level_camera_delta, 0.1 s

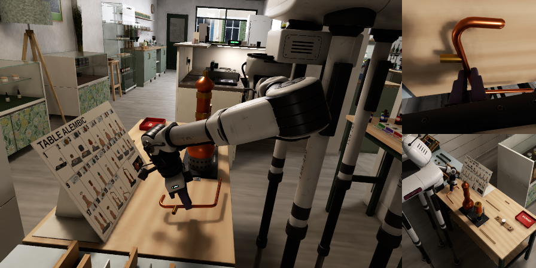R -10 460 643, 38 92 10, -13 -5 99, 9. Base. Camera 511, 2 35 94, 100 -6 0

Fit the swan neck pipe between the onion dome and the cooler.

R461479520513520505492 B500500500
